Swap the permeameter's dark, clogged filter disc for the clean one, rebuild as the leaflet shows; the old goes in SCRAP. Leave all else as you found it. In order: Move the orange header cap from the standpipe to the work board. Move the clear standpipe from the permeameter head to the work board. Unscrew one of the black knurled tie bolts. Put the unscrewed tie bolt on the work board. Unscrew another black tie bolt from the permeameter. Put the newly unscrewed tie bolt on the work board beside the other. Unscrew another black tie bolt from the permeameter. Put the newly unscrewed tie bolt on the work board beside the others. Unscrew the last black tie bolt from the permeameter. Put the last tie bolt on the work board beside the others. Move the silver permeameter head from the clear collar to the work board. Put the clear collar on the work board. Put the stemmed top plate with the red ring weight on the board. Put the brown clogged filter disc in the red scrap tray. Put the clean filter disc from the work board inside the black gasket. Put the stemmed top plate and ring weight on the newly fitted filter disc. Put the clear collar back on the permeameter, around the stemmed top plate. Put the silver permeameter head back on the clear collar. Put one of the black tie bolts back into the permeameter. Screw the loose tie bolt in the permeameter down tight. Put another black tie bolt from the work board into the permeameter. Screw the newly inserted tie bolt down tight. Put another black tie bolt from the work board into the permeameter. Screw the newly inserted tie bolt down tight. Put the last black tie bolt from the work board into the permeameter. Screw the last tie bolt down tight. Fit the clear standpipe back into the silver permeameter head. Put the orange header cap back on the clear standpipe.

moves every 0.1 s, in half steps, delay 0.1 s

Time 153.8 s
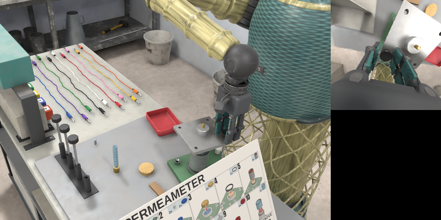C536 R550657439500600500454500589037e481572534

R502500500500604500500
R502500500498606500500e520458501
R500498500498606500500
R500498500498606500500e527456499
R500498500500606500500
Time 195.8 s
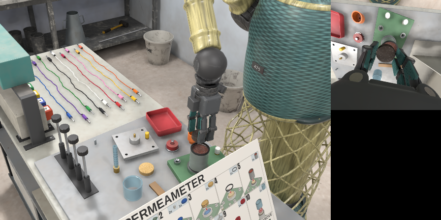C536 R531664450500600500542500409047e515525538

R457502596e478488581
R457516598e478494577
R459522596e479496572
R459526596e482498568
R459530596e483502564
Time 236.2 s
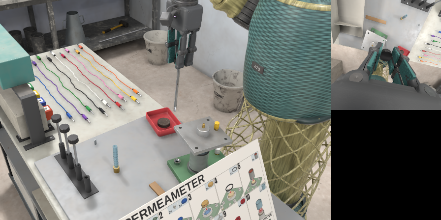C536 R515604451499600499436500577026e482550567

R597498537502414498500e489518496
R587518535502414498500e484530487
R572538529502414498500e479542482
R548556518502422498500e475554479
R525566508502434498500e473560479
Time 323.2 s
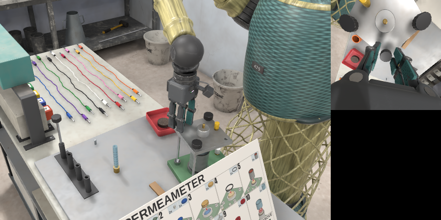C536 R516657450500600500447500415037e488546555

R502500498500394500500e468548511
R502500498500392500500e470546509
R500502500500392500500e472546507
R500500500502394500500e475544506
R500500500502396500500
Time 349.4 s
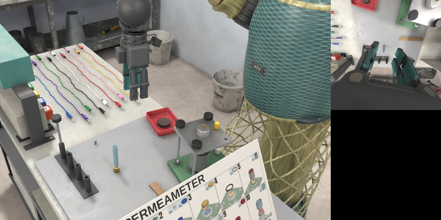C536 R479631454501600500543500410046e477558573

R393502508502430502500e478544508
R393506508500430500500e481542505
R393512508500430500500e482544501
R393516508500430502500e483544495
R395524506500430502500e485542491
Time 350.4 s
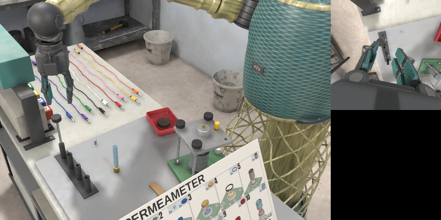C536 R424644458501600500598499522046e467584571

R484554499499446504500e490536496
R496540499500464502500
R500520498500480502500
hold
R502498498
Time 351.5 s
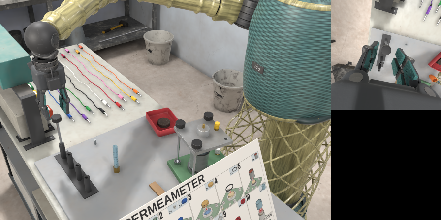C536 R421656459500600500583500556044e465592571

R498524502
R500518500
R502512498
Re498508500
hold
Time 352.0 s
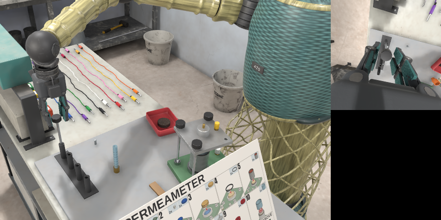C536 R420662459500600500583500556038e464594571

hold
R500500500500500500483
hold
hold
hold
hold
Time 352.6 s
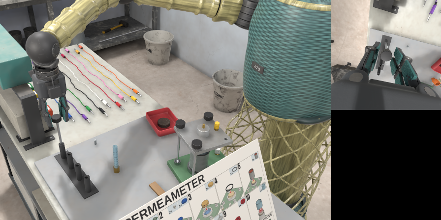C536 R420663459500600500583500556035e464595571

hold
hold
hold
R502476500500498500500
R502450500500492500500
R502420500500476500500e506472501
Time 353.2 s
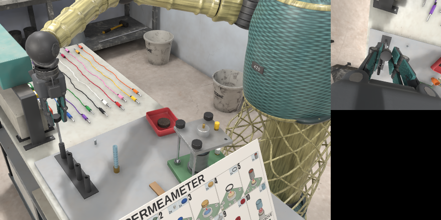C536 R420661459500600500583500556026e464594571

R504404499502462500500e509468497
R515400496502454500500e511460498
R534404494500452500500e510460500
R556414491500452500500e510462504
R573428488502452500500e511466508
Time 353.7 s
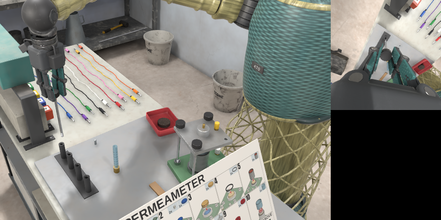C536 R423637458500600500558500581026e467584571

R586442486500452498500e508470503
R592452484500452498500e508476503
R596458484500452498500e506482501
R600464485502452498500e507482497
R600466485500452498500e507482493
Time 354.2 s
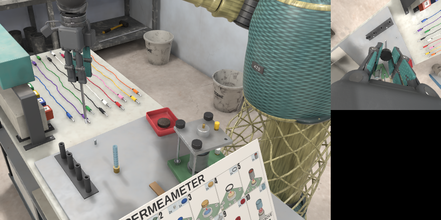C536 R446621455500600500516500599026e469577572

R600466483500452498500e508484489
R600466483500452498500e509484485
R598466483500452500500e507484481
R600466483500452498500e508486477
R600466485502454498500e511484473
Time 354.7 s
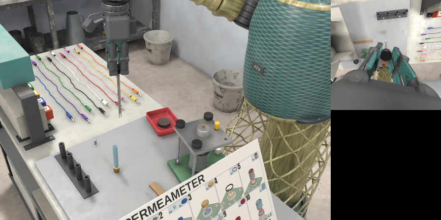C536 R474611450499600500470500595026e471572569

R600468485502452498500e511486469
R600468483500452498500e515478470
R600470483500452498500e527452472
R600470483500452500500
R602472483500454500500
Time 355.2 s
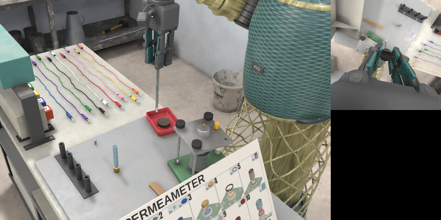C536 R501602446500600500430500572026e476564562

R602478483500454498500
R600484483500452498500e516494452
R602492483500452498500e515502446
R602504483500452498500e516506444
R600520483500452500500e516510444
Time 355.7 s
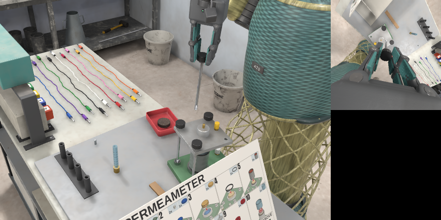C536 R529597442500600500406500534026e481559550

R586544486500452500500e507524446
R565562489500454498500e500538451
R538570492500458498500e489548468
R517570497500464498500e485550479
R506554501500478498500e487538492
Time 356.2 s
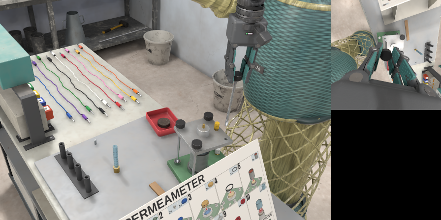C536 R549609438500600500401500490026e483567537

R502536500e492522497
R500518500
hold
hold
hold
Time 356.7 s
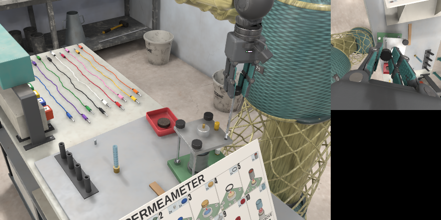C536 R550618438500600500402501480026e481572535

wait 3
R500502500
R502506500
R502508498
R502508498
R502508500
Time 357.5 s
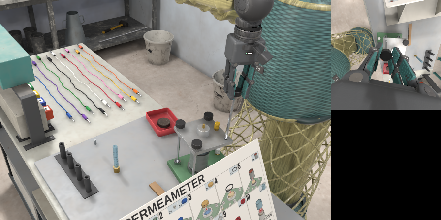C536 R550620438500600500402500480026e481573535

R500508500
R500506500
hold
hold
hold
R500522500
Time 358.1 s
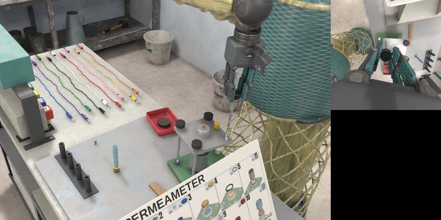C536 R550621438500600500402500480026e480573535

R500548500e490526498
R498570502e489540494
R498578502e489540494
R500582502e489542494
R502580502e489542494
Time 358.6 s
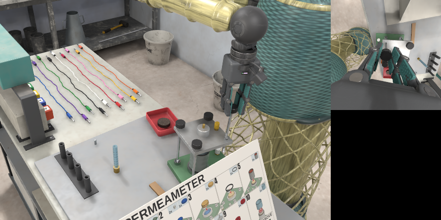C536 R550635438500600500402501480026e478581534

R500572502e490538496
R500558500e495530495
R502542500e497522495
R500526500e499514496
R500520500e498512498
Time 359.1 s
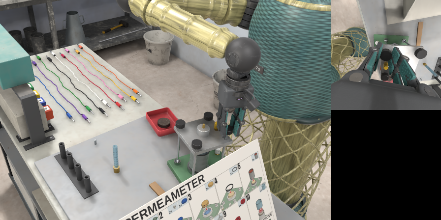C536 R550653438500600500402500480026e476590533

R500516500e498510500
R500508500e500504498
Re500500498
hold
hold
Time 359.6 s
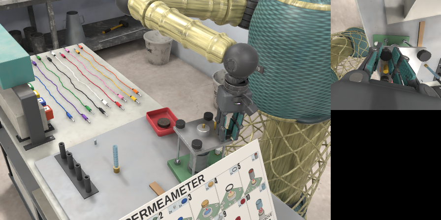C536 R550657439501600500402501480026e475592533

R502502500500542502500e504488499
R502502500500586502500e506478499
R502502500500602502500
R502502500498602502500e508468501
R502502500498604502500e508474501
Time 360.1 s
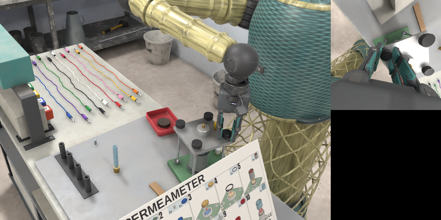C536 R550657439500600500405500531026e476588533

R502502500500604500500
R502502500500604500500e510466500
R502502500500602500500e508472501
R502502500498602500500e512468500
R502502500498604500500e514466500
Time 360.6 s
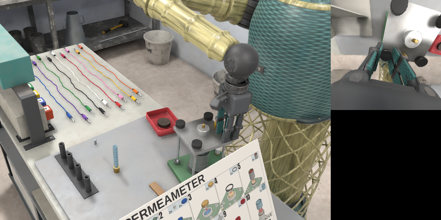C536 R550657439500600500472500596026e479579533

R502502500498604500500e514464500
R502502500498602500500e516462501
R502502500498602502500e518460501
R502502500498602502500
R502502500498604502500e523456498
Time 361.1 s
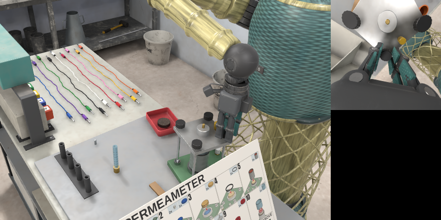C536 R550657439500600500564500577026e483569534

R502502500500606502500
R502502500500608500500e527452499
R502502500498608502500e529454499
R502502500500606502500
R502502500500606500500e538446494
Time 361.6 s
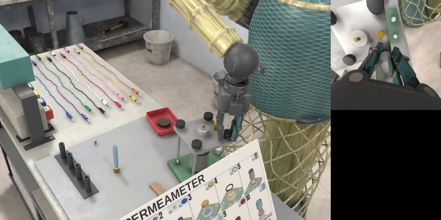C536 R550657439500600500599500487026e489557534

R502502500500608500500e539446495
R502502500500610500500e546444494
R502500500500612502500e552442495
R502500500500612502500e556440491
R502500500498614502500e565438491
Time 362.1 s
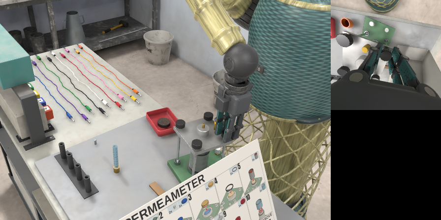C536 R550657439500600500539500408026e501542532

R502500500500616502500
R502500500500616502500e580436485
R502500500500618502500
R502500500500596502500e573452486
R502500500500548502500
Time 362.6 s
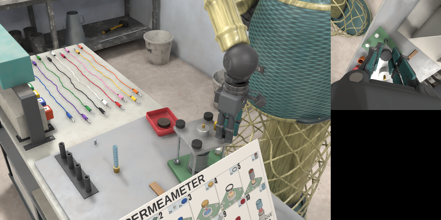C536 R550657439501600500435501424026e521525529

hold
hold
R502504500500450500510
R502506500500400500500e429548512
R500506500500382500500e414562514
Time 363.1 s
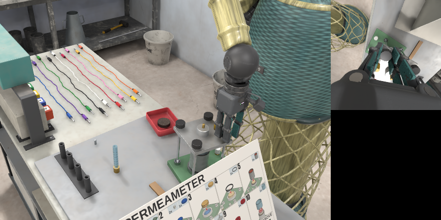C536 R550657439500600501430501428029e522524529

R498502500500382500500e418564514
R500500498500384500500
R502500498500386500500e435562509
R500500500502388500500e440564508
R498502500502390500500e448560505
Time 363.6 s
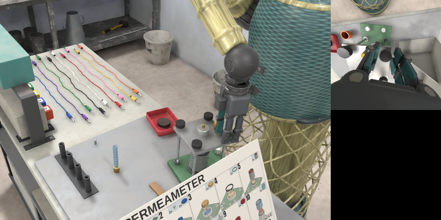C536 R550658438500600500533500406036e502541532

R500500500502392500500e455556504
R502500500502392500500
R502502500500392500500e465552502
R500500500500394500500e465556504
R500500500502394500500
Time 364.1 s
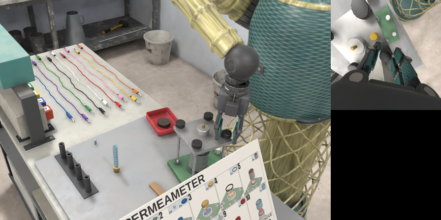C536 R550658439500600500598500481036e490556533

R500500500502394500500e476546500
R502500498502394500500e474550499
R500502500502396500500
R500502500502396500500e482540499
R502500500500398500500e479544502
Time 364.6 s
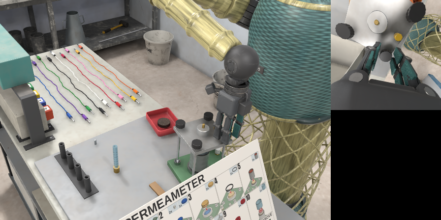C536 R550658439500600500569500573036e483569533

R502500500500398498500e484540499
R500500500502398500500e486536498
R500500498502398500500
R500500500500398500500e490534498
R502500500500398500500e488538500
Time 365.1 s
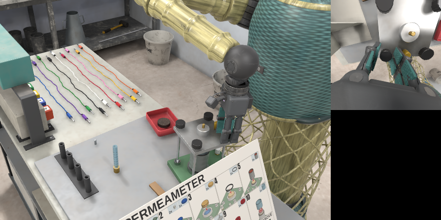C536 R550658439500600500478500598036e479579533

R500502502502398500500e490534498
R500502500502398500500e492530497
R500500498500398500500e492528501
R500500500500398500500e494526499
R500500500502398500500e494526497
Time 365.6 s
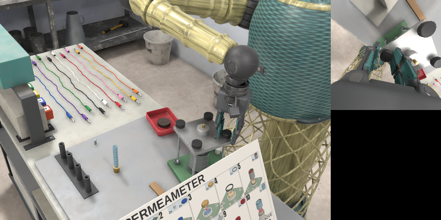C536 R550658439500600500407500536036e476588533

R502500500502438500484
R502500500500518500500e500496502
R500498500498580500500e504482503
R502498500498600500500
R502498500500602500500e508470501
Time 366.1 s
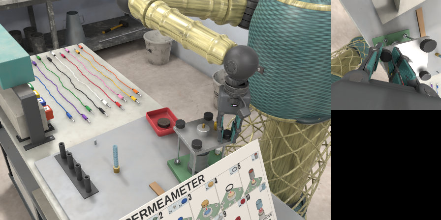C536 R550658439500600500402500519026e476590533

R502498500500604500500e508474499
R502498500498604500500e508472501
R502498500498602500500
R502498500498602500500e512464502
R502498500500602500500e510470502
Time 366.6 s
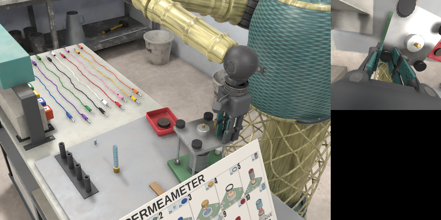C536 R550658439500600500461500592026e478581533

R502498500498602500500e512468500
R502498500498602502500e514464500
R502498500498602502500
R502498500498602500500e518460501
R502498500498604500500e516462503
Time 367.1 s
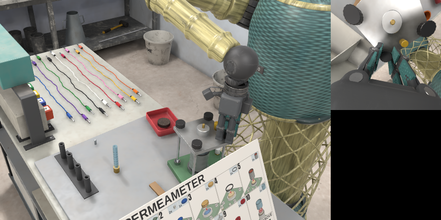C536 R550658439500600501554499584026e482571533

R502498500498606502500e520458499
R502498500498606502500
R502498500498606502500e529450499
R502498500500606502500e529452499
R502498500500608502500e533450498
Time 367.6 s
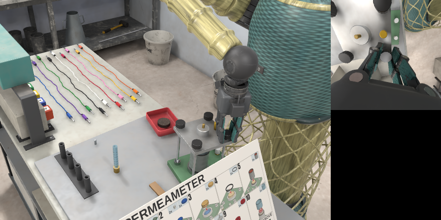C536 R550658439500600500600500499026e488560533

R502498500500608502500
R500498500500608502500e541442495
R500498500500610502500e543444495
R500498500500612502500e552440493
R500498500500612502500e558436492
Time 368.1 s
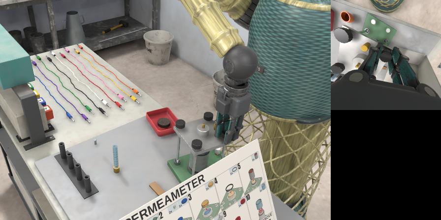C536 R550658439501600500550500414026e498546532

R502498500500614502500e565436491
R502498500500616502500e573436488
R502498500500618502500e581436488
R500498500500614502500e584438486
R500498500500576502500
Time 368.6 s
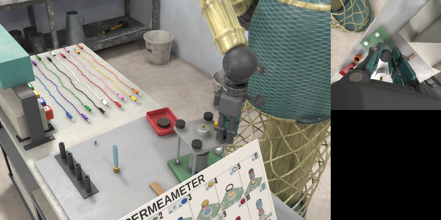C536 R550658439501600500446501416026e515529530

R500496500500530502500
R500496500500506502500
hold
hold
hold
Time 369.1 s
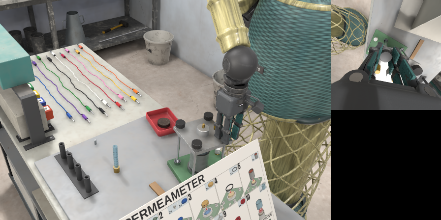C536 R550658438501600500421501439026e523524528

hold
R500494500
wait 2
R500494500500450502511e462524510
R500496500500400502500e426550516
R500496500500382500500e420558515
R502500502502382500500e425562511
R502502500502386500500e432564508
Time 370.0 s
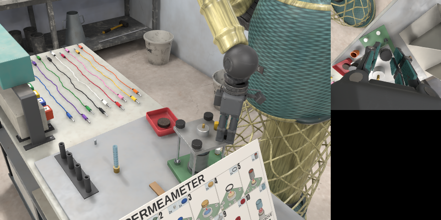C536 R550657439500600500479500402037e511532531

R502502498502388500500e440562508
R500502500500388500500
R500502500500388498500e452558506
R502500500502390500500e453560504
R500500500502392500500e461558501
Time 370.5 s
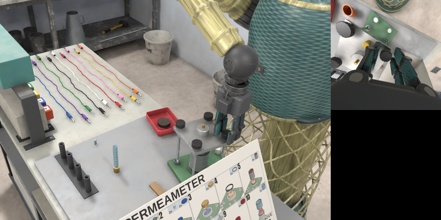C536 R550658439500600500576500435037e495549533

R500500498502394500500e467552502
R502500500500394500500e469550503
R502500500500394500500e473546501
R500500500502394500500e476546500
R500502500502394500500
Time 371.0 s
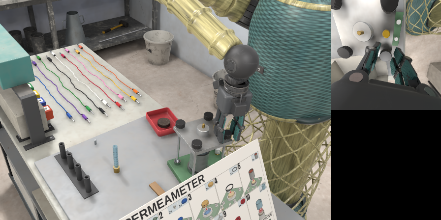C536 R550658439500600500595500531037e486563534

R500502500502396500500e480542499
R502500498500396500500
R500500500500398500500e484540499
R500500500502398500500e484540499
R502500500502398500500e489538496
